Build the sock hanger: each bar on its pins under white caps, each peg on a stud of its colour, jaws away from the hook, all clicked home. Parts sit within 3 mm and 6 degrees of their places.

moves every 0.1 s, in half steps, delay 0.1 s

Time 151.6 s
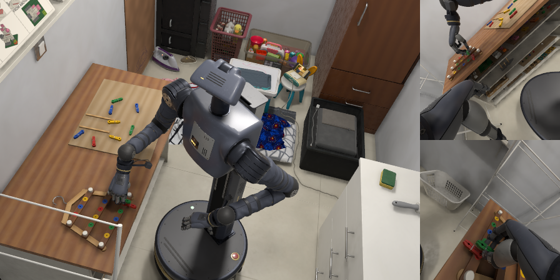C548 R451887494501600500474500403010t516533625i522559625m504558624r489550616l479539560e485865586 L533896476500600500594500466096t515512623i521394624m504394625r487393622l472396602e622847503

R507522479500506500500
R499516496500502500500
hold
hold
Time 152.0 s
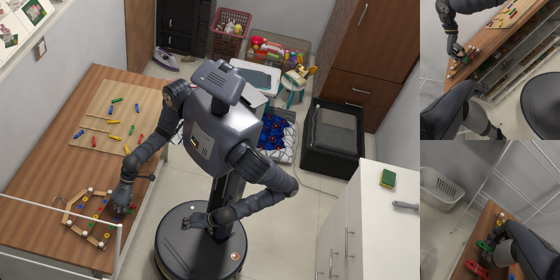C548 R453891489500600500469500405010t516533625i522559625m504558624r489550616l479539560e487866583 L533896476500600500594500466096t515512623i521394624m504394625r487393622l472396602e622847503

hold
R499502502500492500500
R499506504500486500500
R499508504499490502500
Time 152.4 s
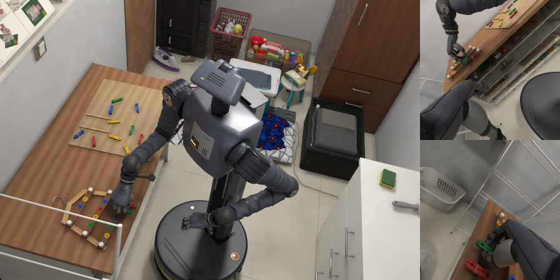C548 R453891490500600500473500404010t516533625i522559625m504558624r489550616l479539560e485866584 L533896476500600500594500466096t515512623i521394624m504394625r487393622l472396602e622847503

R499510502
R502520501501498498500
R501530503
R501534504503500499500t498501499r500498501
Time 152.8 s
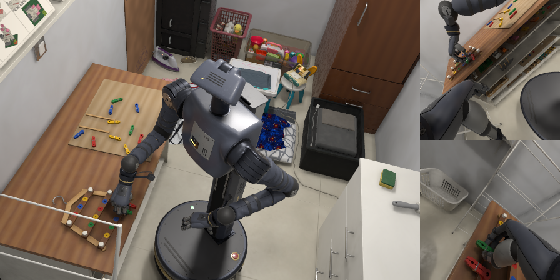C548 R453894489499600499476499403010t516533625i522559625m504557624r489548614l479539560e485866585 L533896476500600500594500466096t515512623i521394624m504394625r487393622l472396602e622847503

R501538509t497502498i500496499m500499500r500501502
R502538511t496503498m500498499r500501502
R502534511504500495500t496506497
Rt498509498m500499500
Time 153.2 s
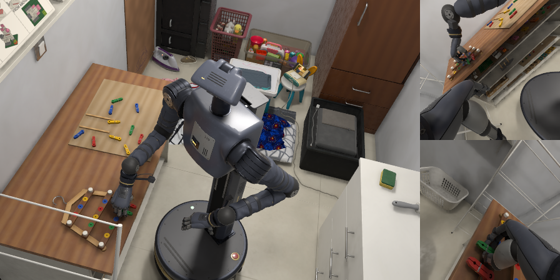C548 R453896489498600499477499403010t514532624i522557625m504557622r489543611l479539560e486866586 L533896476500600500594500466096t515512623i521394624m504394625r487393622l472396602e622847503

R500526511
R502516507
R501506504501502496500
R499504504
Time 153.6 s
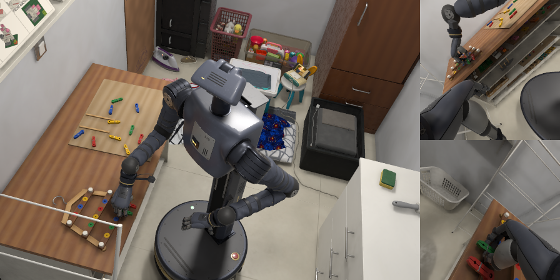C548 R453896490499600500477500403010t513533624i522558625m503558623r489544612l479539560e485866586 L533896476500600500594500466096t515512623i521394624m504394625r487393622l472396602e622847503

Rt503502500
Rt505504500
Rt506505500r500502502
R499506502501502498500t505507499
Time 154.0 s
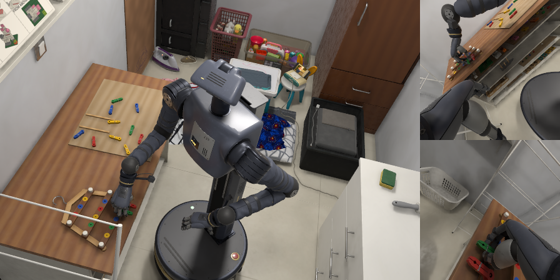C548 R453896490499600500476499403011t515532625i522558625m503558623r489544612l479539560e485866586 L533896476500600500594500466096t515512623i521394624m504394625r487393622l472396602e622847503

R500506500501510498500t504508498
R498506499501518498500t502509497
R498506499501514498500
hold
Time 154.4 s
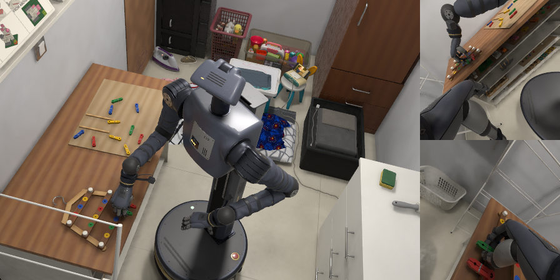C548 R453896489500600500468500405010t517533625i522558625m503558623r489545612l479539560e488866584 L533896476500600500594500466096t515512623i521394624m504394625r487393622l472396602e622847503

hold
R499506502501502498500t498494500i500503500m500503500
Ri499503500r500503502
Ri499503500m501503500r500504503
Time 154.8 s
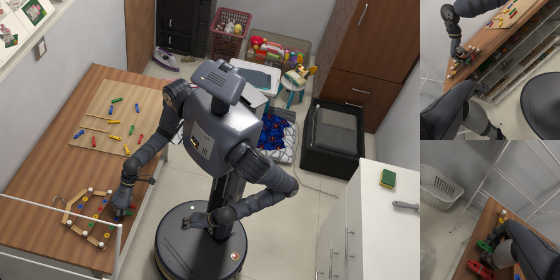C548 R452896489500600500467500406016t515529625i522560625m504559623r489545612l479539560e489867584 L533896476500600500594500466096t515512623i521394624m504394625r487393622l472396602e622847503

Rt499495500i500503500m501503500r500505503
Rt500498500i501503500m501503500r499505503
Ri501503500m500503500
Rt501501500i501503500m499503500
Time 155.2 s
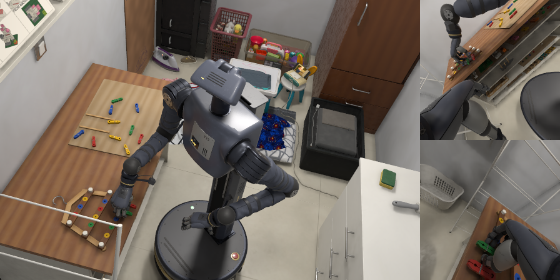C548 R453896489500600500467500406023t515525625i522563625m505563623r489545612l479539560e489867584 L533896476500600500594500466096t515512623i521394624m504394625r487393622l472396602e622847503

Rm499504500
Rr500504503
Rr500503503
Rr500503502
hold
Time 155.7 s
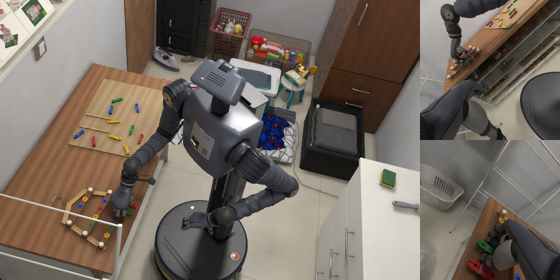C548 R453896489500600500467500406024t515526625i523565625m504566623r489545612l479539560e489867584 L533896476500600500594500466096t515512623i521394624m504394625r487393622l472396602e622847503

Rr500505505
R500498500500500500500m499501501r500506506
R500490500500498500500
R500484500r500507506
R500478500
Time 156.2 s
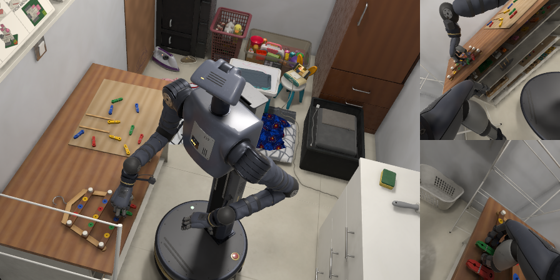C548 R453894489500600500468500405025t515526625i523565625m503567624r489551618l479539560e488867584 L533896476500600500594500466096t515512623i521394624m504394625r487393622l472396602e622847503

R499472502i499500500m501499500r500498499
R495472507500504500500t500501500m501499501
R479474529500514500500i499501500r499496498
R464478555500526500500
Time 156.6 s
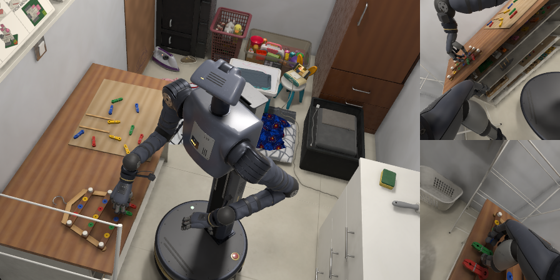C548 R451888492500600500463500407024t515527625i522565625m504566625r489549617l479539560e487866584 L533896476500600500594500466096t515512623i521394624m504394625r487393622l472396602e622847503

R452488577500536500500e529494540
R445498585500540500500
R444500588500540500500
R444500588500542500500
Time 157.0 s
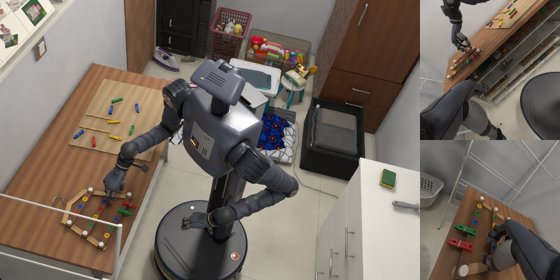C548 R437886512500600499435500424024t515527625i522566625m504566625r488548617l479539560e493864594 L533896476500600500594500466096t515512623i521394624m504394625r487393622l472396602e622847503

R444500588500542500500
R444500587502542501500
R444500587502542501500
R444502587500540500500
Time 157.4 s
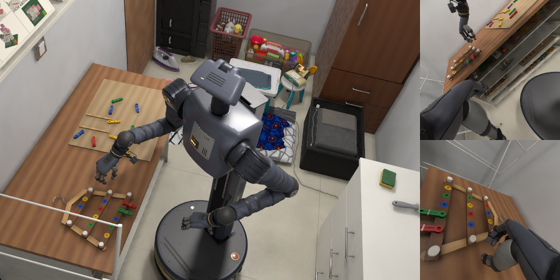C548 R426886529500600499416500445024t515527625i522566625m504566625r488548617l479539560e498862599 L533896476500600500594500466096t515512623i521394624m504394625r487393622l472396602e622847503

R442502588500540500500
R442500588502542501500
R444500588502542501500
R444500587502542501500
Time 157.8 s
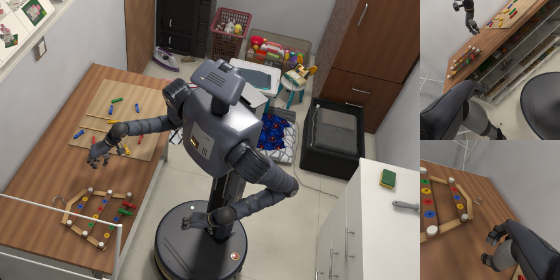C548 R413887548500600499404500474024t515527625i522566625m504566625r488548617l479539560e499862600 L533896476500600500594500466096t515512623i521394624m504394625r487393622l472396602e622847503

R444500587500542500500
R444500587500540500500
R444500588502540501500
R442500588502542501500
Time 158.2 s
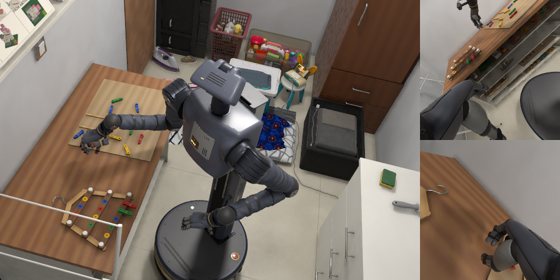C548 R401887568500600499400500505024t515527625i522566625m504566625r488548617l479539560e495863598 L533896476500600500594500466096t515512623i521394624m504394625r487393622l472396602e622847503

R443498586502542501500
R444498587500542500500
R444500588500542500500
R444502587502540501500
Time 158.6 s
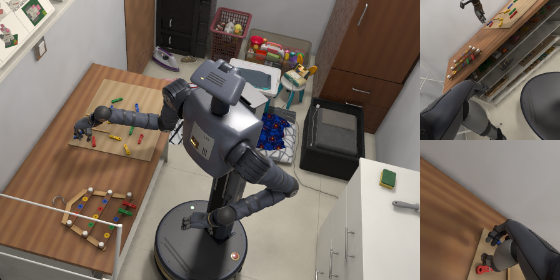C548 R388887587500600499407501537024t515527625i522566625m504566625r488548617l479539560e486862596 L533896476500600500594500466096t515512623i521394624m504394625r487393622l472396602e622847503

R450512576502536501500
R459522562502530501500
R477528534502516501500
R494526513
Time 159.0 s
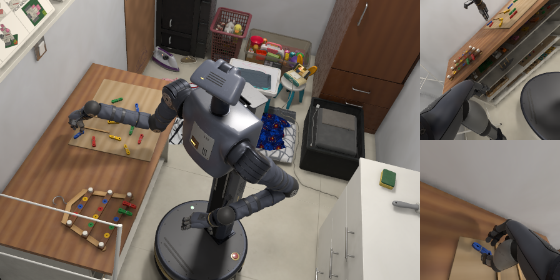C548 R379891600500600499417501555024t515527625i522566625m504566625r488548617l479539560e478861594 L533896476500600500594500466096t515512623i521394624m504394625r487393622l472396602e622847503

R502516501
R501504498500500500500
hold
hold
